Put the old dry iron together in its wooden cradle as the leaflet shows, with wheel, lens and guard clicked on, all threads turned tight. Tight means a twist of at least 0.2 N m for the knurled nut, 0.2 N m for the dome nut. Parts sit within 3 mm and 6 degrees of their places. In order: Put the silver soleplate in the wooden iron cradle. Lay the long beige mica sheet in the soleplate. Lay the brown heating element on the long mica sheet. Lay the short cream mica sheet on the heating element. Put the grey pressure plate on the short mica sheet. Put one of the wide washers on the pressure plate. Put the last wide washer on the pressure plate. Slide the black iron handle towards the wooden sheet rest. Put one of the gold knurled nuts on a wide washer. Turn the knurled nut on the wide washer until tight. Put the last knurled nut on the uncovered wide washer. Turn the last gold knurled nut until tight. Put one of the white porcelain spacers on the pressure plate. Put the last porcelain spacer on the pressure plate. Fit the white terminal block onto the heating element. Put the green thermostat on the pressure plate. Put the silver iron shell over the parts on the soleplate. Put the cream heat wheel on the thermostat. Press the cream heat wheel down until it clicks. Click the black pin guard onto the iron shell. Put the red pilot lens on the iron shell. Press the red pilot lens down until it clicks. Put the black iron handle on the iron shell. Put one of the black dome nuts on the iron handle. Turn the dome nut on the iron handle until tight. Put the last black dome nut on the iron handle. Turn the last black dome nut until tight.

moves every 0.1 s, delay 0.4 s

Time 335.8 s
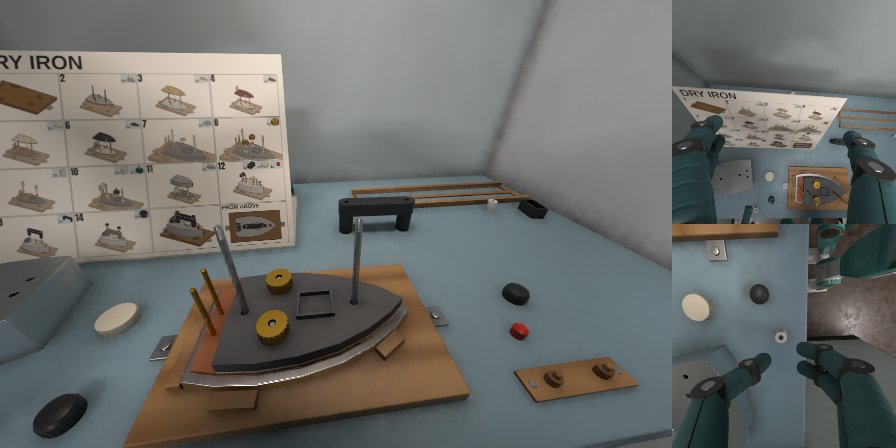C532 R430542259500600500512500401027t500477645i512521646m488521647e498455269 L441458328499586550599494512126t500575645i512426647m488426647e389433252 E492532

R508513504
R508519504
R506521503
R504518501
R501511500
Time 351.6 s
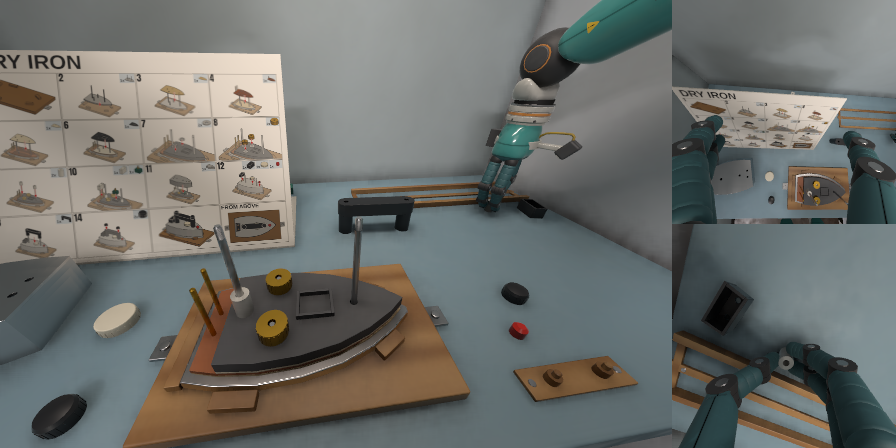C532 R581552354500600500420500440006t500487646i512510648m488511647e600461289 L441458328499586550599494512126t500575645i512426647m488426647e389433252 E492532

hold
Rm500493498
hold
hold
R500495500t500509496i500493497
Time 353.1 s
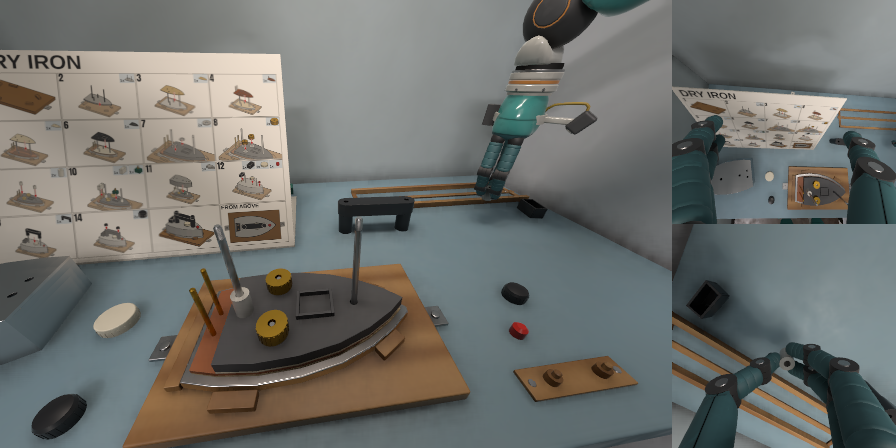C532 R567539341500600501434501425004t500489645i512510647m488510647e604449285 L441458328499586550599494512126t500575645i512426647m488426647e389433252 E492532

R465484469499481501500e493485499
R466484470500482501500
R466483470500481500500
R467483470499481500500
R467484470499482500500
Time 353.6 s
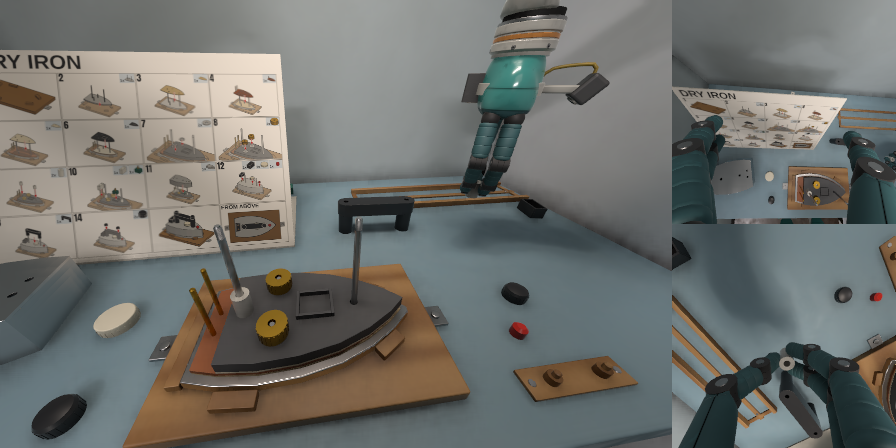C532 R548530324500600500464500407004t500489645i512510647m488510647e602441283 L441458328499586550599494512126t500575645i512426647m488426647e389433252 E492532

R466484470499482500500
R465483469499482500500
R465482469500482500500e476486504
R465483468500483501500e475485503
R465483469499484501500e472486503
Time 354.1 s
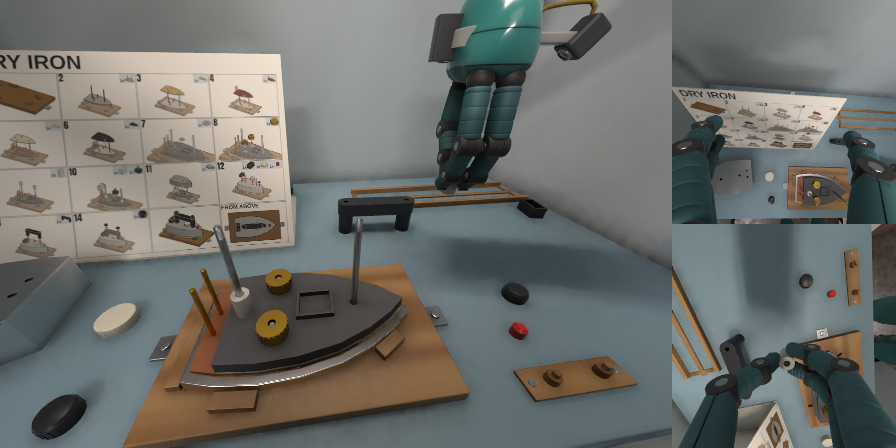C532 R529521307501600500499500400004t500489645i512510647m488510647e595435285 L441458328499586550599494512126t500575645i512426647m488426647e389433252 E492532

R466486470499486500500e470489504
R471492475500489500500
R478500480500493500500
R488508488
R496511496499499501500
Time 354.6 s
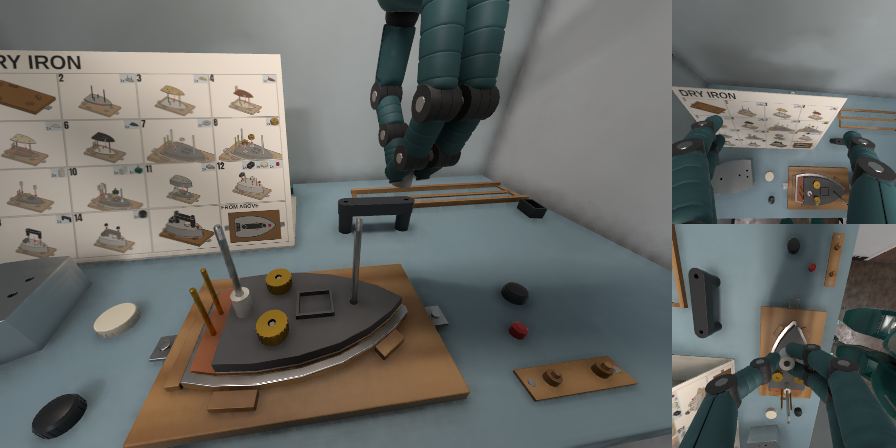C532 R510511290501600501530500405004t500489645i512510647m488510647e580427287 L441458328499586550599494512126t500575645i512426647m488426647e389433252 E492532

R500508500
hold
hold
hold
R500501501
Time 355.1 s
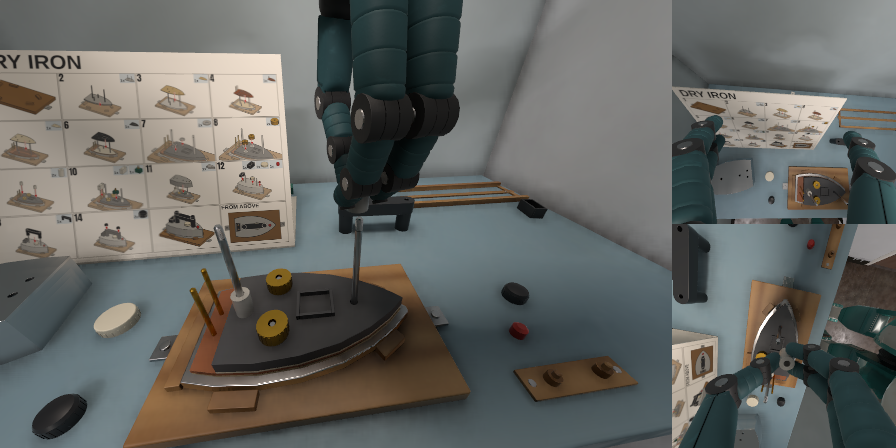C532 R504514285500600500536500407004t500489645i512510647m488510647e573428289 L441458328499586550599494512126t500575645i512426647m488426647e389433252 E492532

R501502503
R501503504
R501503504
R501503503
R501503503
R501503504
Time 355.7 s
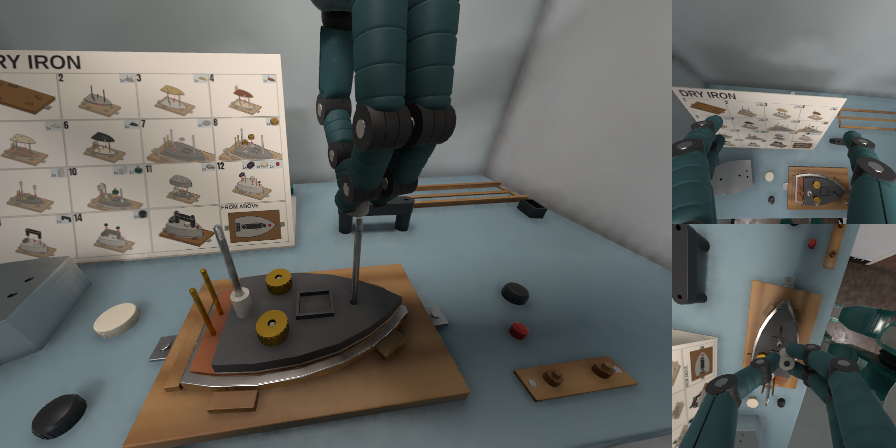C532 R504515286500600500536500407004t500489645i512510647m488510647e573429289 L441458328499586550599494512126t500575645i512426647m488426647e389433252 E492532

R501502504
R501503502
R501503501
R500504500
R500504500
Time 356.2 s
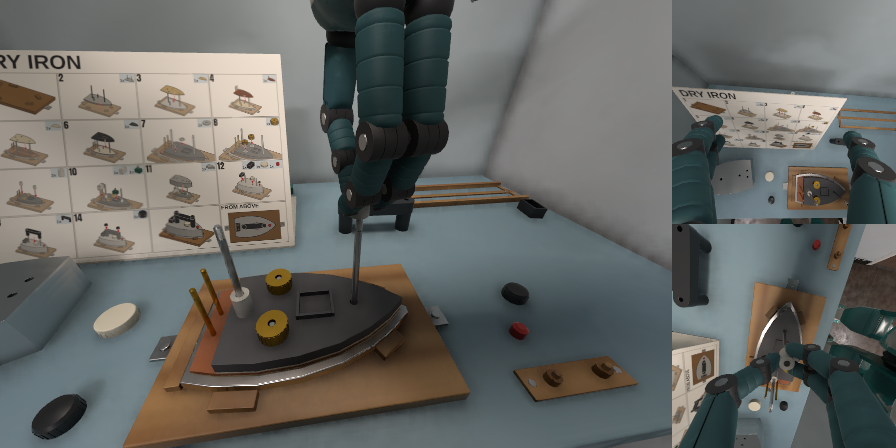C532 R505517288500600500536500407004t500489645i512510647m488510647e574430290 L441458328499586550599494512126t500575645i512426647m488426647e389433252 E492532

R500504500
R500504500
R500504500
R500503500
R500503500
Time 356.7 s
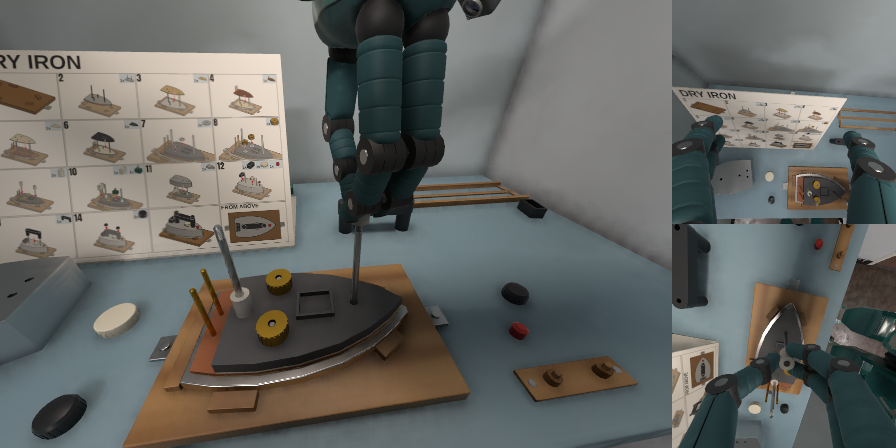C532 R505519288500600500536500407004t500489645i512510647m488510647e574431291 L441458328499586550599494512126t500575645i512426647m488426647e389433252 E492532

R500504500
hold
hold
hold
R501507500
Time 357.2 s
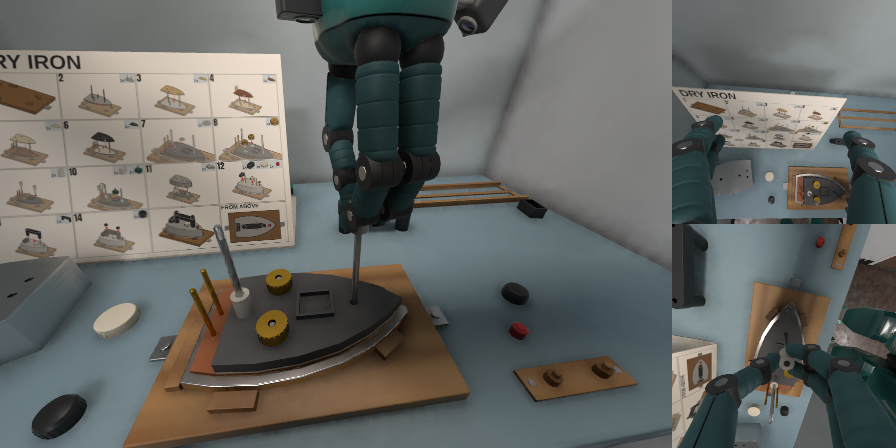C532 R505521288500600500536500407004t500489645i512510647m488510646e573432291 L441458328499586550599494512126t500575645i512426647m488426647e389433252 E492532

R501515500
R500526499
R500534500
R500534500e489517507
R500529500501500500500
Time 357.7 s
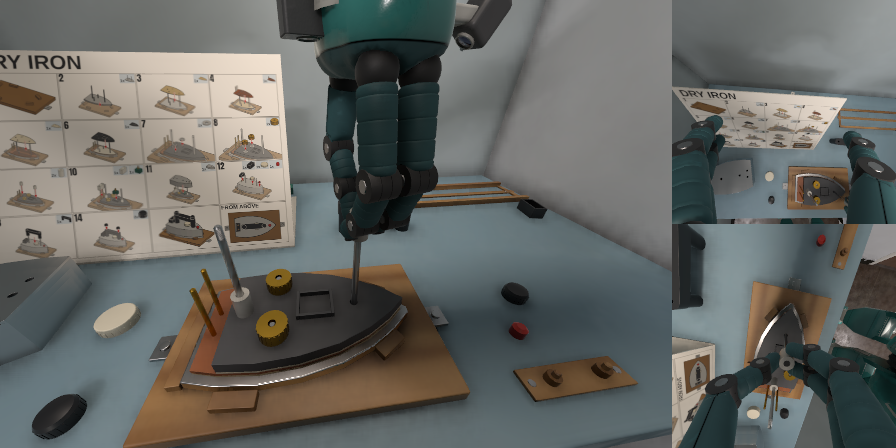C532 R505524288500600500536500407004t500489645i512510647m488510646e572434292 L441458328499586550599494512126t500575645i512426647m488426647e389433252 E492532

R500520500
R500512499
R501505500
hold
hold
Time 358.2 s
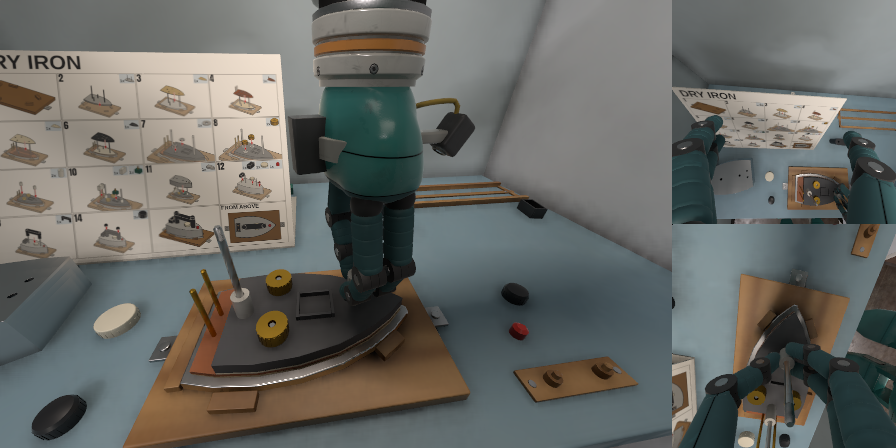C532 R505540288500600500536500407004t500489645i512510647m488510646e568443296 L441458328499586550599494512126t500575645i512426647m488426647e389433252 E492532

Rt500508497i500494498m500494498
R500500500t500503499i500498499m500498499
Rt500499500i500501500m500501500
Rt500498500i500502500m500502500
Rt500497500i500503500m500503500
Rt500496500i500504500m500504500
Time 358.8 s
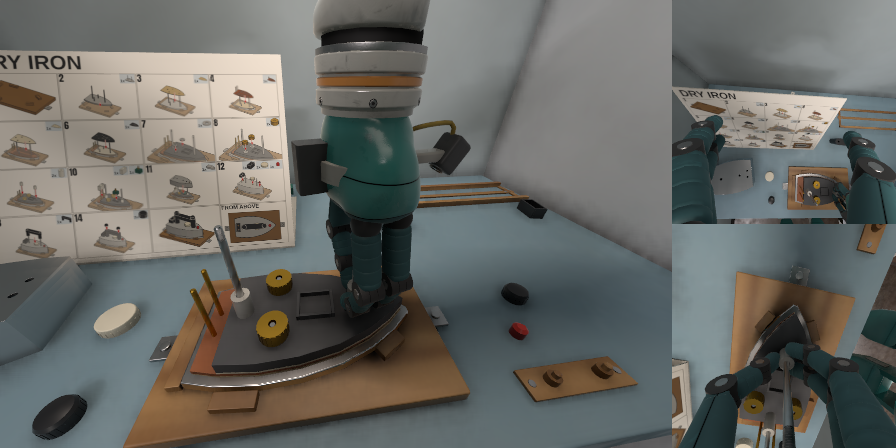C532 R505541288500600501536500407004t500489646i512510647m488510647e568444296 L441458328499586550599494512126t500575645i512426647m488426647e389433252 E492532

Rt500492500i500509500m500509500
hold
Rm500505500
hold
hold
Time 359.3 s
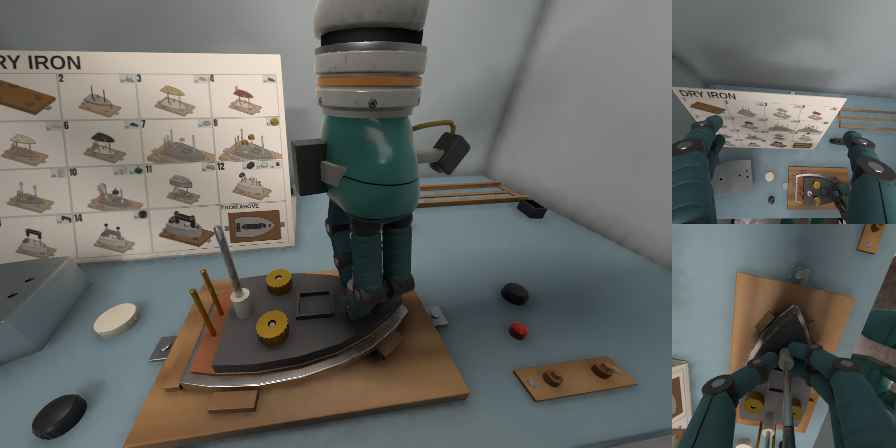C532 R505541288500600501536500407012t500484646i512514647m488514647e568444296 L441458328499586550599494512126t500575645i512426647m488426647e389433252 E492532

hold
R500499500
R500492500
R500484500
R500481500
R500484500
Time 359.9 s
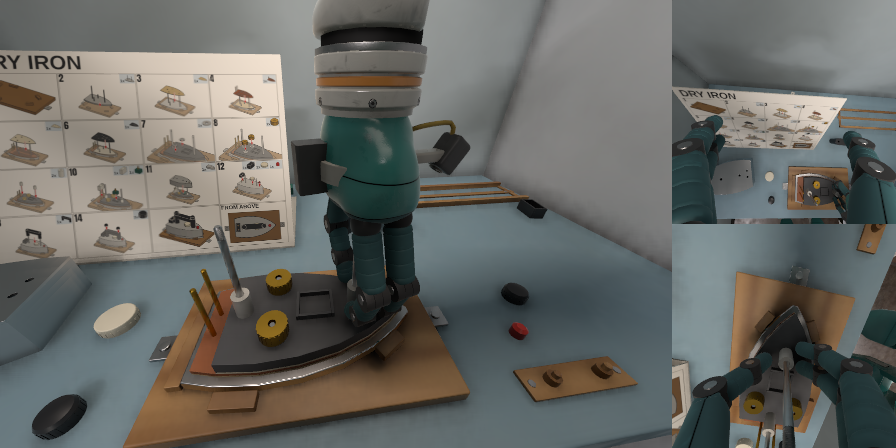C532 R505541288500600501536500407025t500478646i512521647m488520647e568443296 L441458328499586550599494512126t500575645i512426647m488426647e389433252 E492532

R500490500
R500497500
hold
hold
hold
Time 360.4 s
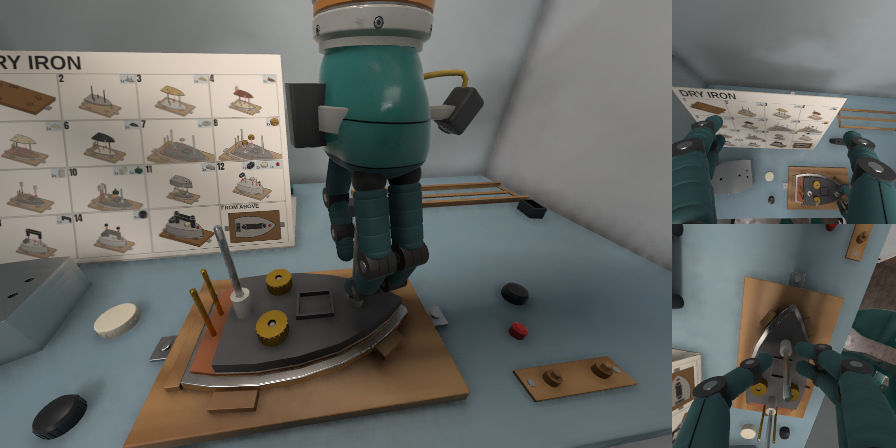C532 R505533288500600501536501407025t500478646i512521647m488520647e570439294 L441458328499586550599494512126t500575645i512426647m488426647e389433252 E492532

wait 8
Le500497498
Le501488493
Le502482489
Le504479488
Le505479488
Le505481489
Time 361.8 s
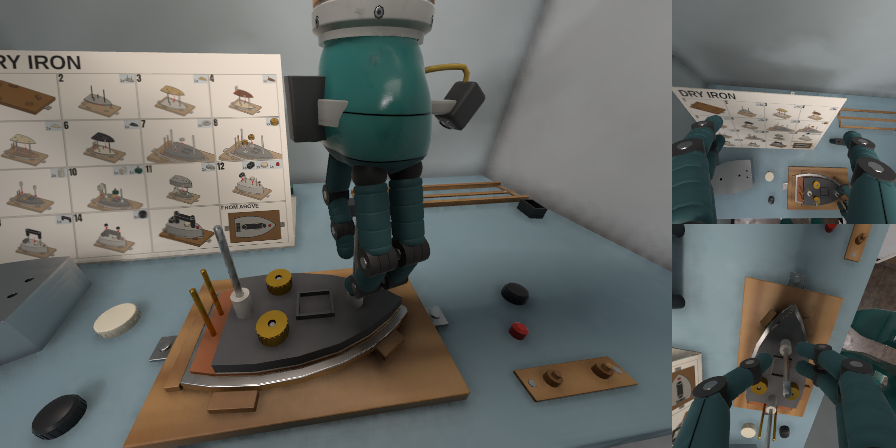C532 R505533288500600501536500407025t500478646i512521647m488520647e570439294 L441458328499586550599494512126t500575645i512426647m488426647e389430250 E492532

Le505483491
L501501500e506483491
Re499498499 L501500500e508482490
Le510482491
Le511483492
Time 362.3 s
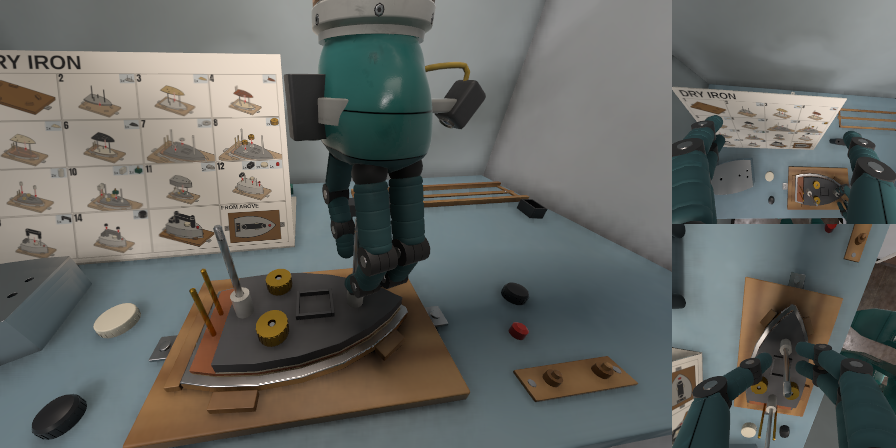C532 R505533288500600501536500407025t500478646i512521647m488520647e570439294 L441458328499586550599494512126t500575645i512426647m488426647e392420244 E492532

Le511481488
Le512482490
Le510488495
hold
hold
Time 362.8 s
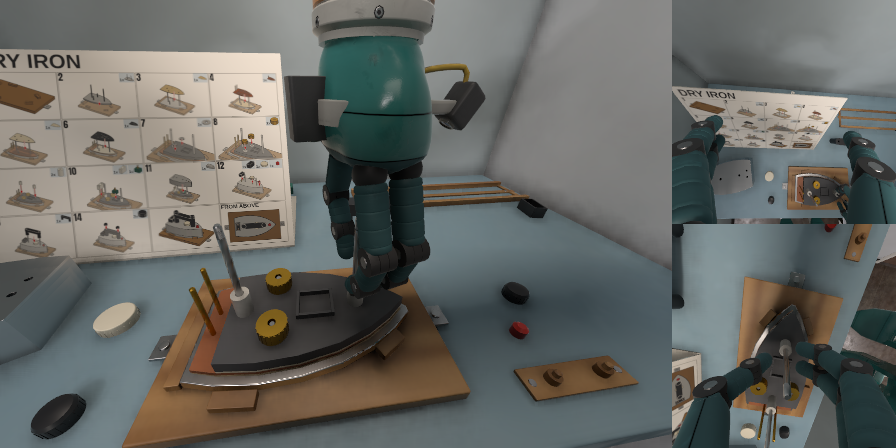C532 R505533288500600501536501407025t500478646i512521647m488520647e570438294 L441458328499586550599494512126t500575645i512426647m488426647e397410238 E492532

hold
hold
R500499500 Lt500499500i500501500m500501500
R500494500 L501503499499498500500t500491500i500509500m500509500
R500486500 L502507498498494500500t500488500i500512500m500512500
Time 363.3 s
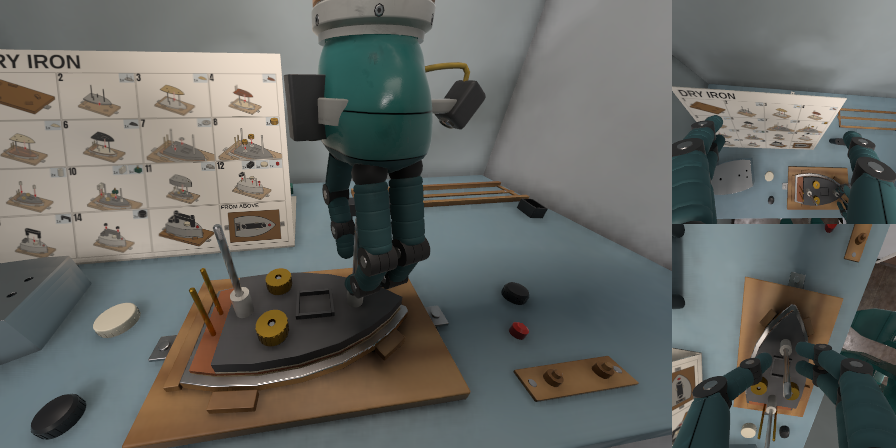C532 R505533288500600501536500407025t500478646i512521647m488520647e570438294 L441458328499586550599494513126t500575645i512426647m488426647e399407237 E492532

R501476500 L504512496497486500500t500489500i500511500m500511500e507500509
R502469501 L505516495497480499500t500492500i500511500m500511500e512498511
R506472503 L505519495496476499500t500493500i500511500m500511500e516499516
R512482504 L506520495495473498500t500494500i500511500m500511500e518501519
R519496508 L506519496496472498500t500494500i500511500m500511500e519500517
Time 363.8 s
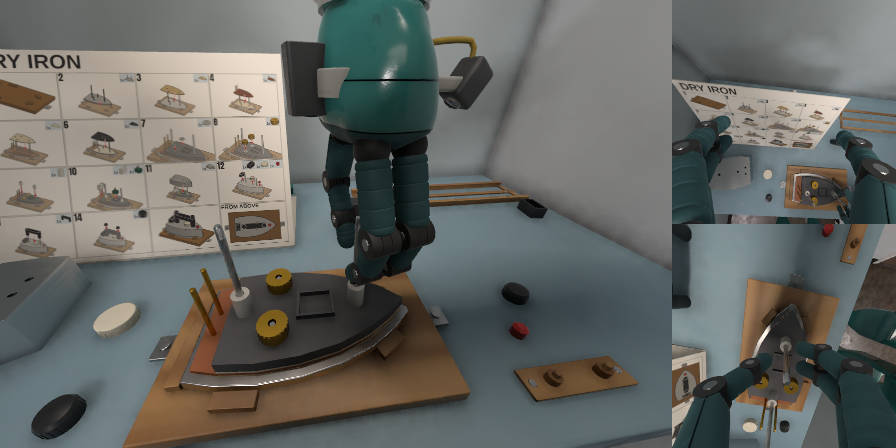C532 R505527288500600501536501407025t500478646i512521647m488520647e571435293 L442461327494588548597494523109t500564646i512438647m488438647e401407239 E492532

R525511510 L505519495496472498500t500494500i500511500m500511500e521500517
R527518510 L505518495496472497500t500493500i500511500m500511500e522499515
R525520509 L504518495496471496500t500492500i500511500m500511500
R518516507 L504517496497471495500t500491500i500512500m500512500
R512511504 L503517496497471495500t500491500i500512500m500512500
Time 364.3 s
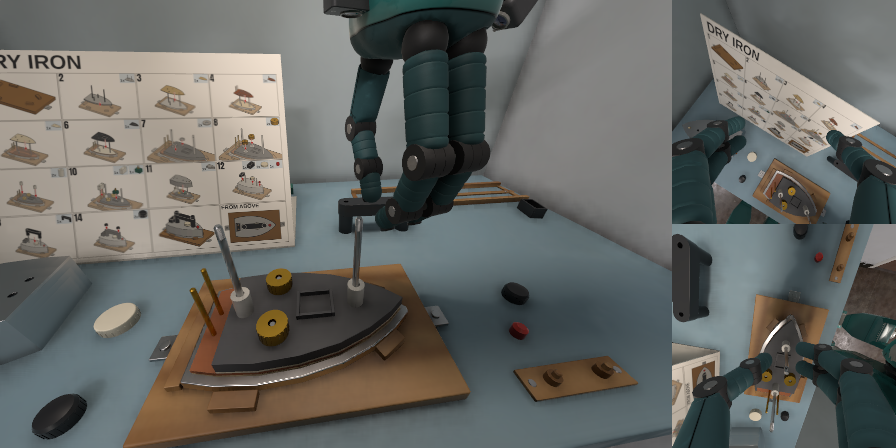C532 R513521291500600501536500407025t500478646i512521647m488520647e581432289 L444471324476591533574495567084t500554646i512453647m488453647e411406248 E492532

L503517496497472495500t500491500i500512500m500512500
R501501500 L504516496498472495500t500491500i500511500m500511500
L503517496499472495500t500489500i500506500m500506500
R500500500499500500500 L503517496499472495500t500488500i500505500m500505500
L503516496500472495500t500487500e506503506
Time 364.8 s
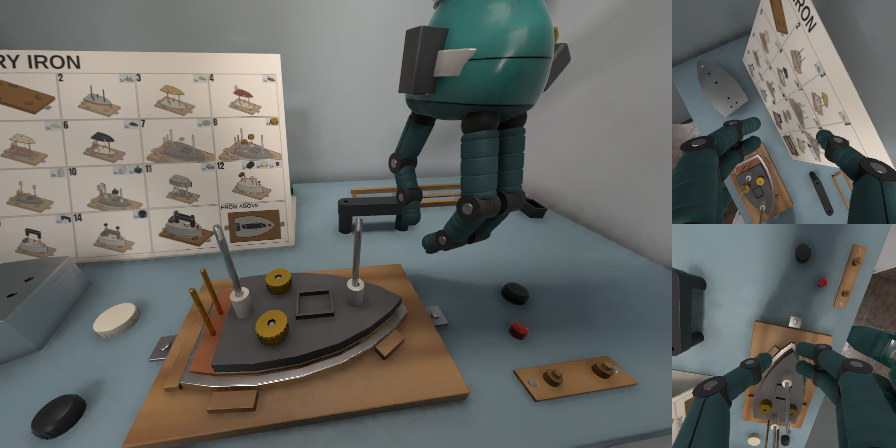C532 R522528294500600500536500407025t500478646i512521647m488520647e588437289 L446481321472595512527496596055t500542646i512470647m488470647e420408255 E492532

L503516495500471495500t500495499i500505499m500505499e502504504
L503516495501471495500t500486495i500512496m500512496e493510506
L502517495502471495500t500497500i500499500m500499500e490511506
L502518495502472495500i500497501m500497501e493506502
L503516495503472495500t500503502e494503500
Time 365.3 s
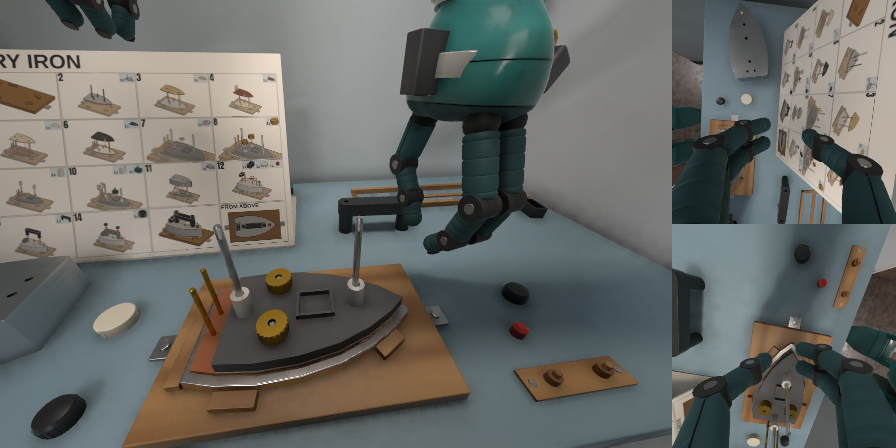C532 R522528294500600500536500407025t500478646i512521647m488520647e588437289 L448490318479598497473497596030t500526646i512478647m488478647e422411259 E492532

L504516495503472495500e489506500
L503519494503472496500e488507500
L503519494504471497500i500499500m500499500e491503498
L503517494505472497500e488504497
R500501499 L504520493504472497500e489506499
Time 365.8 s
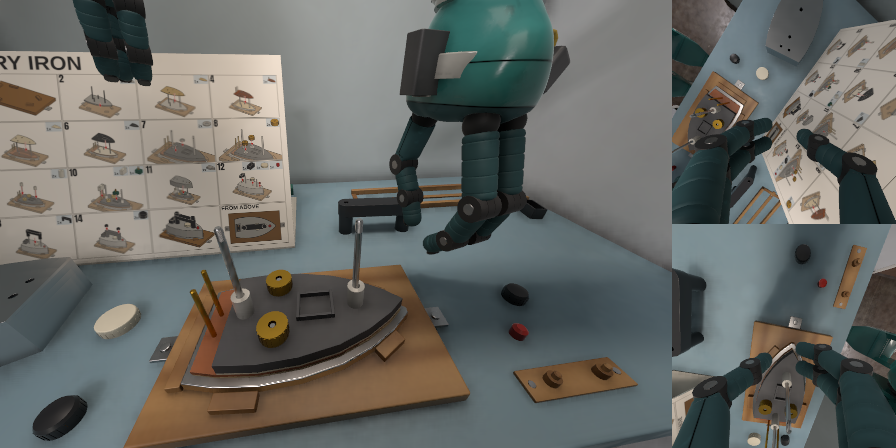C532 R522528294500600500536500407025t500478646i512521647m488520647e588437289 L450500315491599493427498568027t500523646i512479647m488479647e417416261 E492532

L504519494504473497500e491505499
L504517494504477498500e493504499
L503517494503481499500
L502511497503486500500
L501507498501492500500
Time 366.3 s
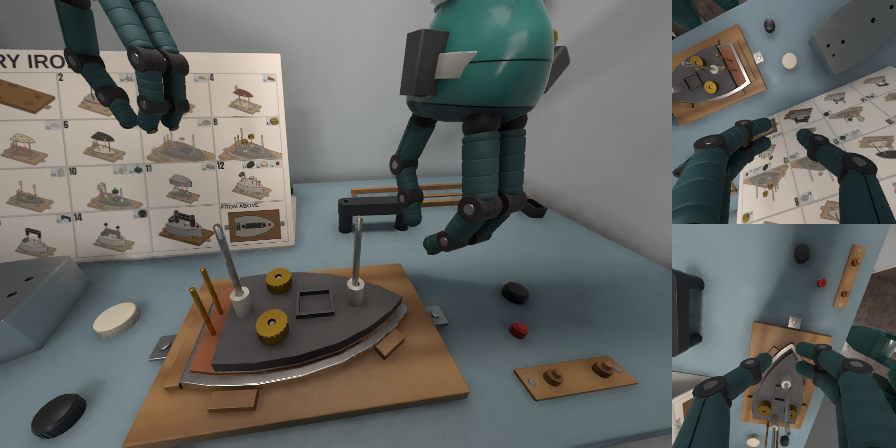C532 R522528294500600500536500407025t500478646i512521647m488520647e588437289 L453510312499600498402499522028t500523646i512478647m488478647e412418260 E492532

L501502499
L500501499500499500500
hold
L500500500
B500500499
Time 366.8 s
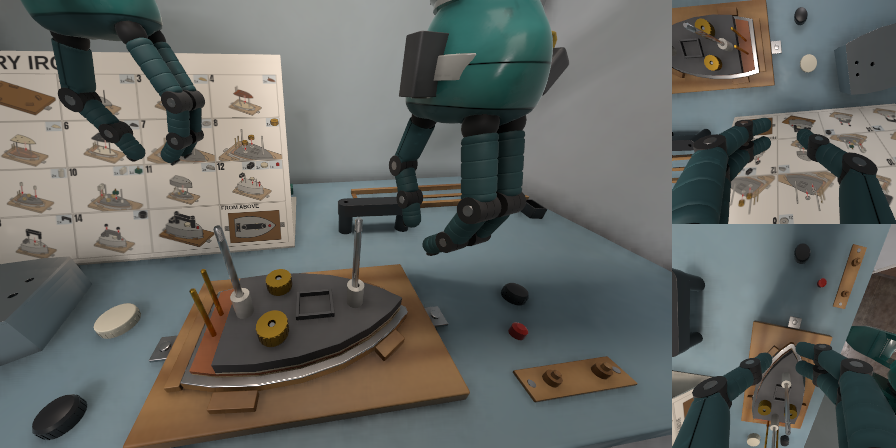C532 R522528294500600500536500407025t500478646i512521647m488520647e588437289 L453516310500600502400500500028t500523646i512478647m488478647e412419260 E492532

B500502493
B501505482
B502508468
B503511456
B504513446
B505515437
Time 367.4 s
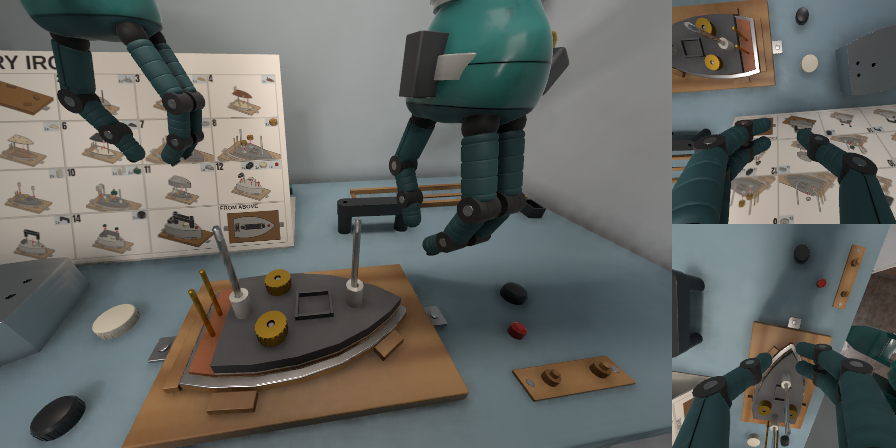C532 R522528294500600500536500407025t500478646i512521647m488520647e589437288 L453516310500600502400500499028t500523646i512478647m488478647e412418261 E492532

B505517430
B505518427
B506518426
B506518426
B505517430
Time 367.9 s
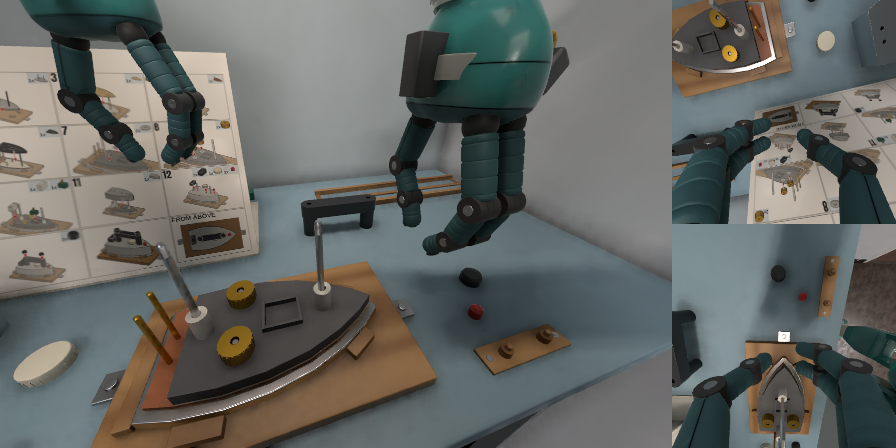C532 R522528294500600500536500407025t500478646i512521647m488520647e590437286 L453516310500600502400500499028t500523646i512478647m488478647e413418263 E492532

B504516436
B504514444
B503511453
B503508465
B502505477
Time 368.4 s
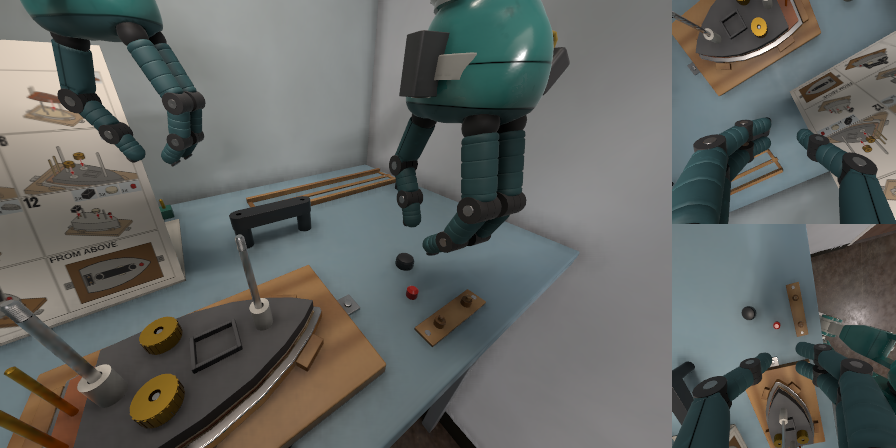C532 R522528294500600500536500407025t500478646i512521647m488520647e590437287 L453516310500600501400500499028t500523646i512478647m488478647e413418262 E492532

B501502491
hold
hold
hold
hold
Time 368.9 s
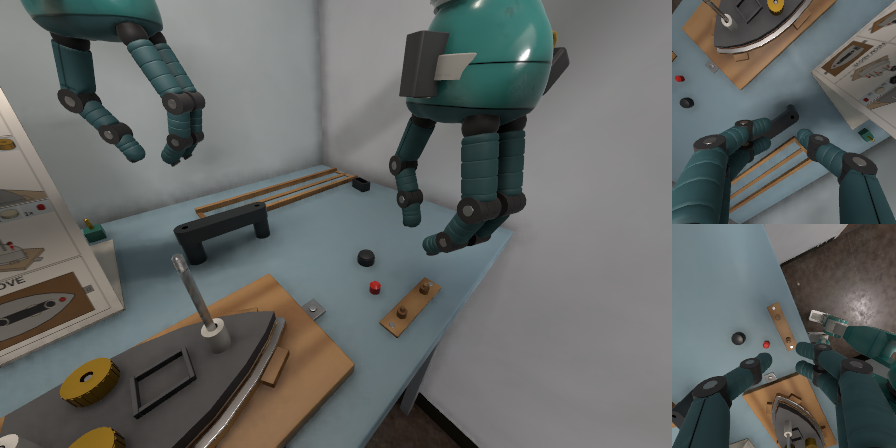C532 R522528294500600500536500407025t500478646i512521647m488520647e588437289 L453516310500600502400500499028t500523646i512478647m488478647e413418260 E492532

L496502504500499500500
L490504510500496500500
L482507517500493500500
L476510524500490500500e491517507
L473512527500488500500e489523509
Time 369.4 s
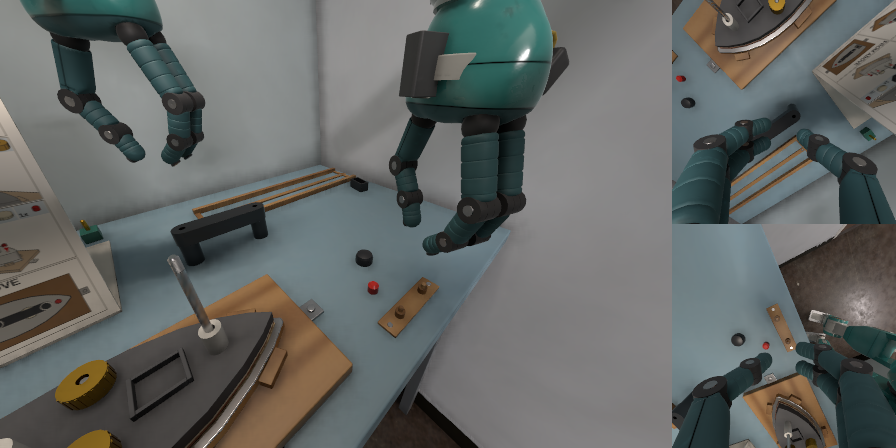C532 R522528294500600500536500407025t500478646i512521647m488520647e588437289 L453516311500600502400500499028t500523646i512478647m488478647e412419261 E492532

L471512529500486500500
L472511529500485500500
L472512528500485500500
L472512528501485500500
L472512527501485500500
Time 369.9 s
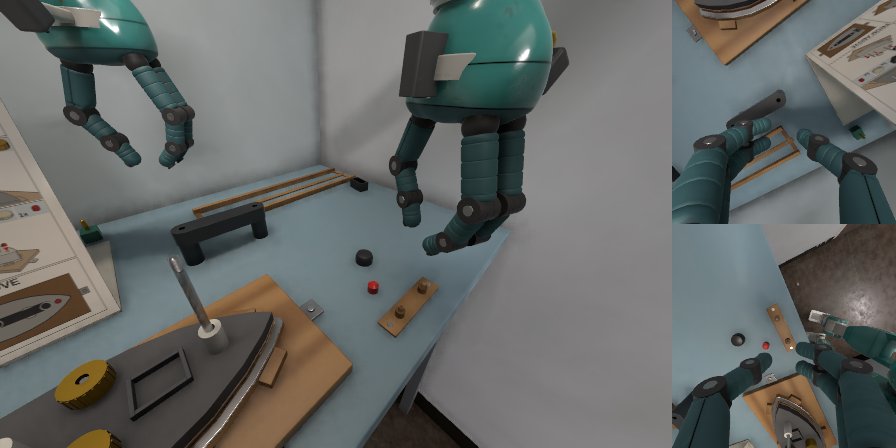C532 R522528294500600500536500407025t500478646i512521647m488520647e588437289 L442521322500600501402500482028t500523646i512478647m488478647e408428265 E492532

L469512524500485501500
L467513520500486501500
L464514508501487500500
L461514495501489500500
L461512482501493500500e471504485
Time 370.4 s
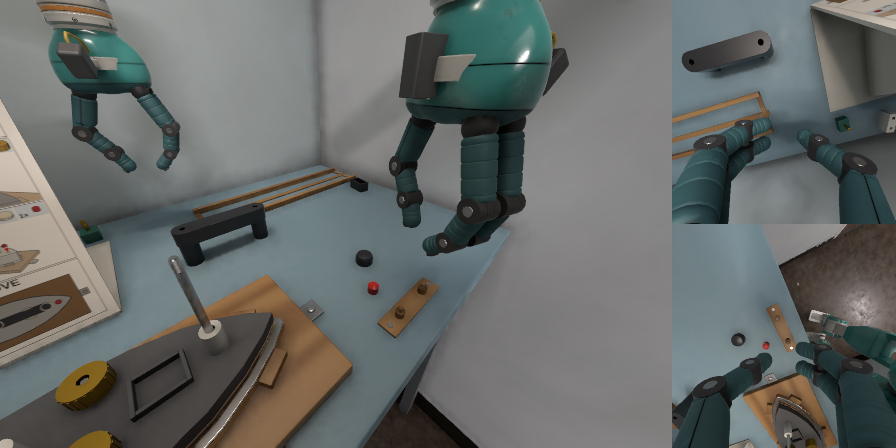C532 R522528294500600500536500407025t500478646i512521647m488520647e588437289 L426527338500600501411500455028t500523646i512478647m488478647e409440271 E492532

L463511475500497500500e467501479
L463510472e470498477
L464509472e472500476
L468507475e474502476
L472507478e479503480
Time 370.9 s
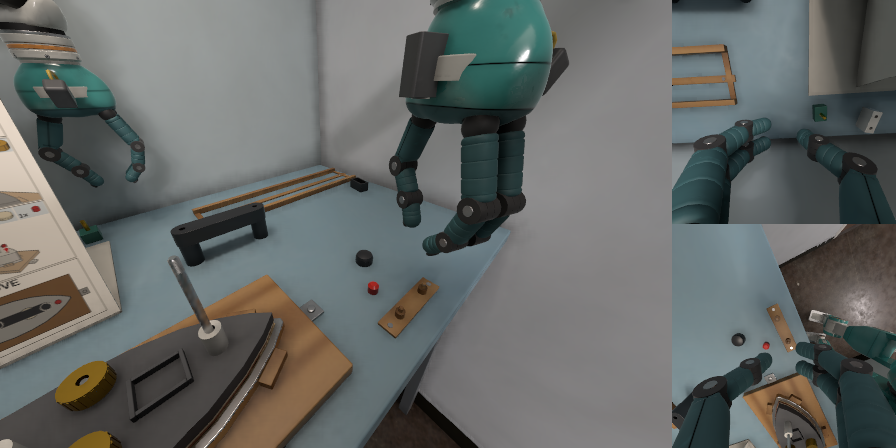C532 R522528294500600500536500407025t500478646i512521647m488520647e588437289 L406534336499600501421500438028t500523646i512478647m488478647e398446266 E492532

L478505483
L482502487
L483503487
L483503487
L486502489
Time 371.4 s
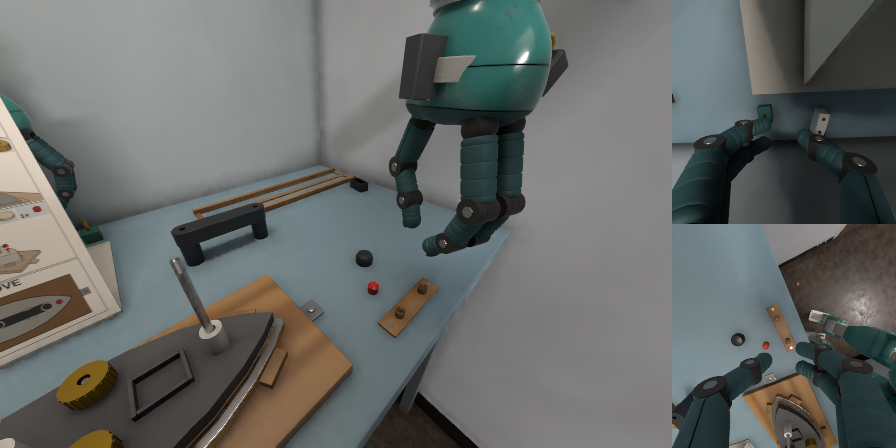C532 R522529294500600500536499407025t500478646i512521647m488520647e588437289 L388539323499600501421500438028t500523646i512478647m488478647e386446255 E492532

L490502492
L494501496
hold
hold
hold
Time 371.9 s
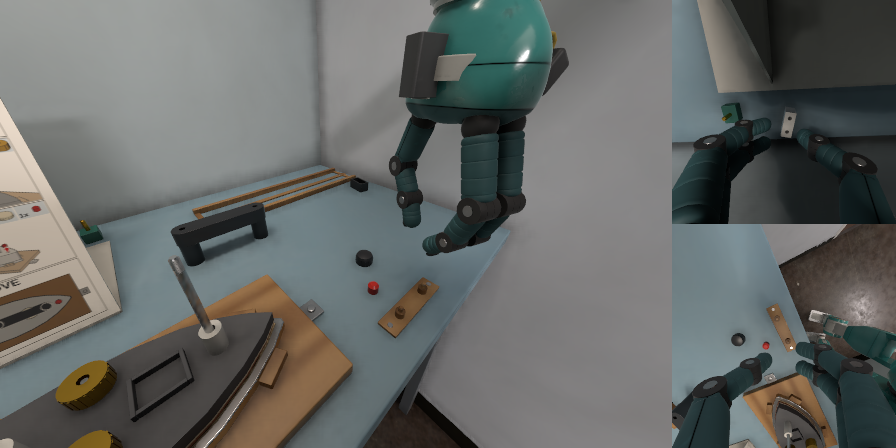C532 R522528294500600500536500407025t500478646i512521647m488520647e588437289 L380540317499600501421500438028t500523646i512478647m488478647e381446250 E492532

L501508501500502500500
L502516501500505500500
L502522501500506500500
L501524501500506501500
L501520501
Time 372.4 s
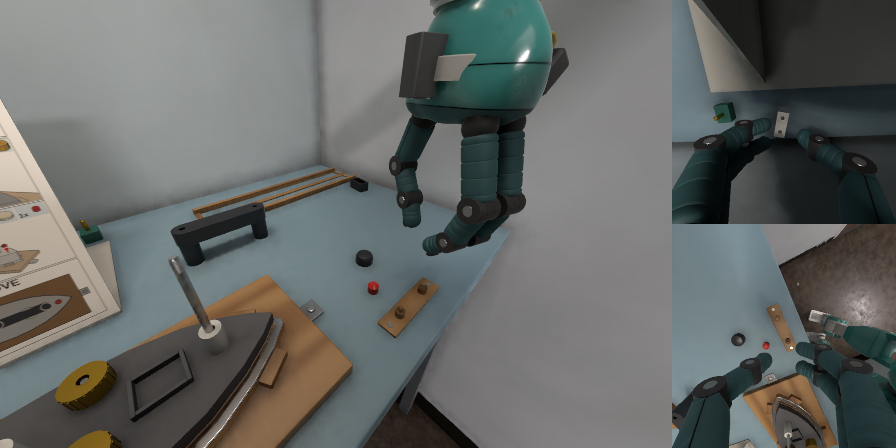C532 R522528294500600500536500407025t500478646i512521647m488520647e588437289 L379542316499600501421500439028t500523646i512478647m488478647e381447250 E492532

L500512501501501500500
L500505500
hold
hold
hold
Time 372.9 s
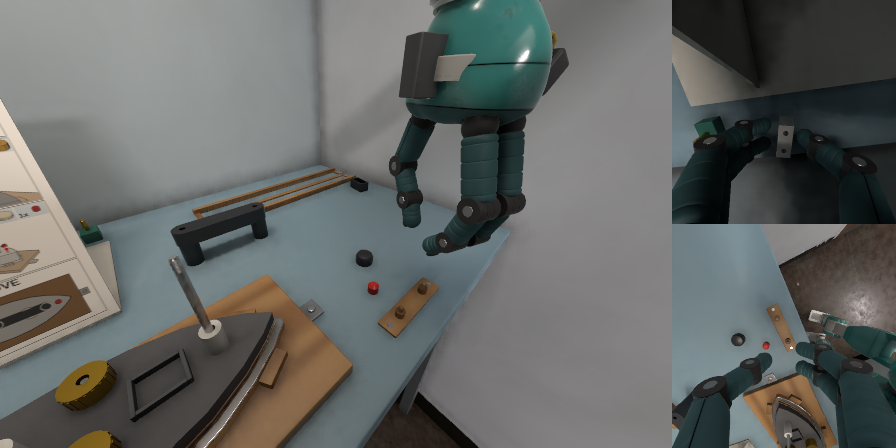C532 R522528294500600500536500407025t500478646i512521647m488520647e588437289 L379552317499600501416500446028t500523646i512478647m488478647e382453253 E492532

Lt500495500i500505500m500505500
hold
Lt500495500i500505500m500505500
Lt500495500i500506500m500506500
Lt500495500i500505500m500505500
Lt500495500i500506500m500506500
Lt500498499i500501499m500502499
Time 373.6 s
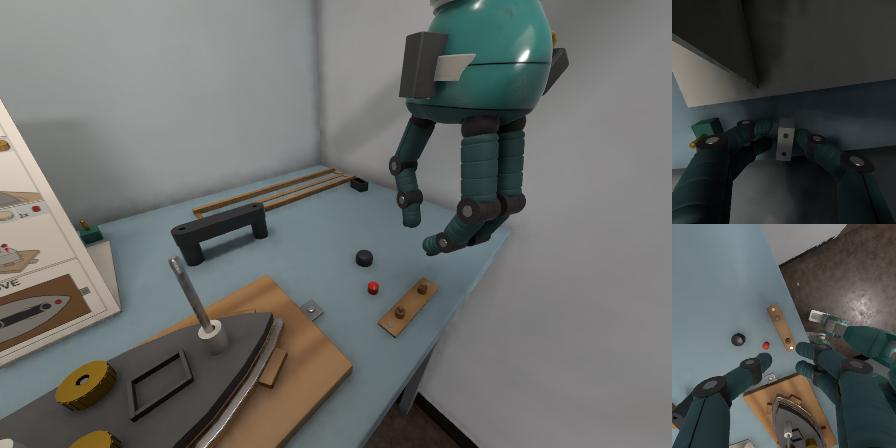C532 R522528294500600500536500407025t500478646i512521647m488520647e588437289 L379552317499600502416500446020t500519646i512482647m488482647e382453253 E492532

Lt500493497i500505498m500505498
Lt500487494i500509496m500509496
Lt500484493i500512495m500512495
hold
Li500512495m500512495
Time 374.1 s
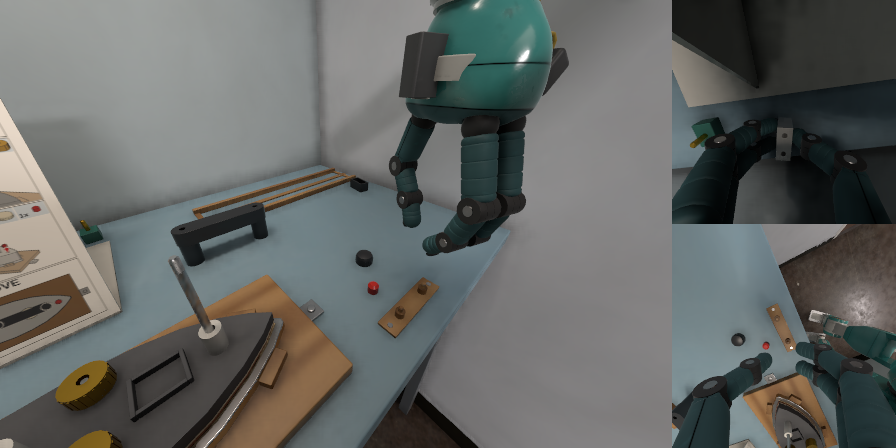C532 R522528294500600500536500407025t500478646i512521647m488520647e588437289 L379552317499600502416500446013t500516646i512486647m488486647e382453253 E492532

hold
hold
L500495500
L500490500
L500482500
L501475500
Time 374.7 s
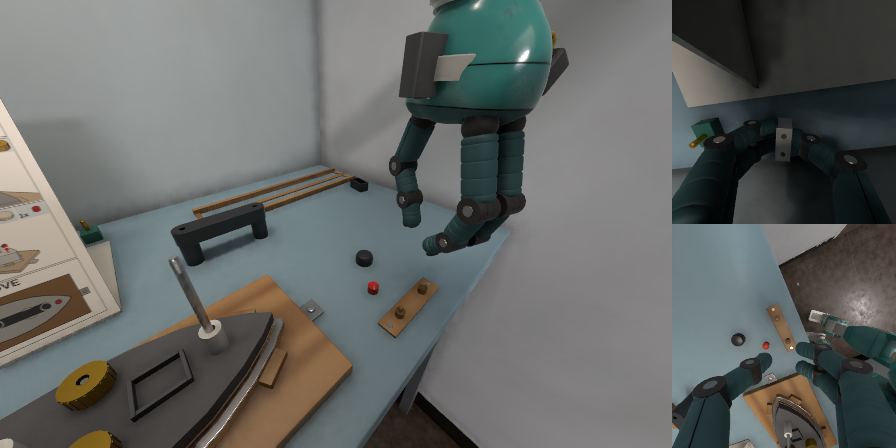C532 R522528294500600500536500407025t500478646i512521647m488520647e588437289 L379552317499600502416500446011t500514645i512486646m488486647e382453253 E492532

L506473505
L514476510
L522485516
L526494520
L528499522
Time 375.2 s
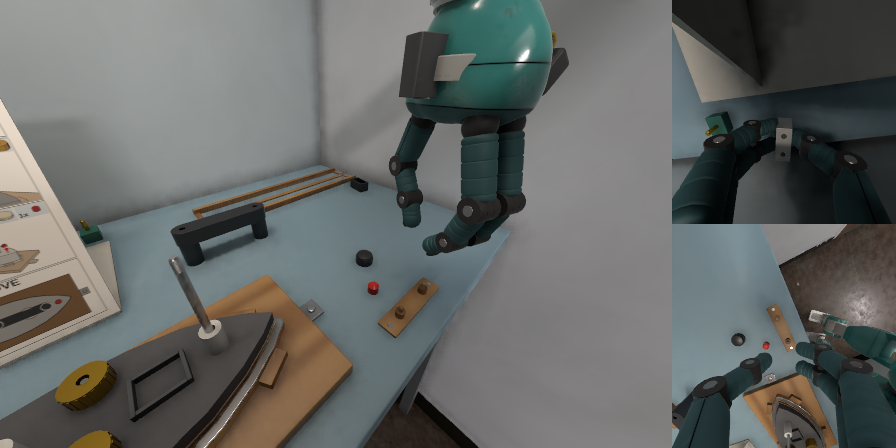C532 R522528294500600500536500407025t500478646i512521647m488520647e588437289 L380543317499600502416500445011t500514645i512486646m488486647e382448250 E492532

L528499522
L529499521
L529499520
L529499520500501500500
L530499520500503500500
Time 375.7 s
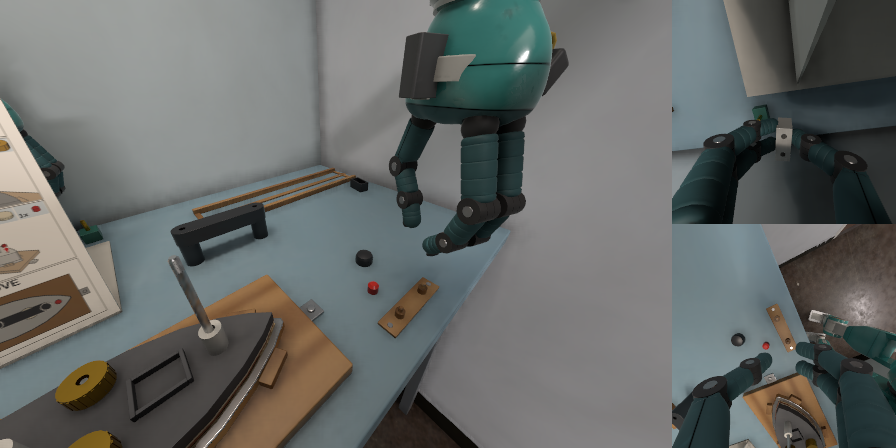C532 R522528294500600500536500407025t500478646i512521647m488520647e588437289 L393538326499600502416500446011t500514645i512486646m488486647e390447259 E492532

L530501515500504500500
L531504508500504500500e518500512
L530507497501504500500
L529509487501504500500
L527511481500504499500
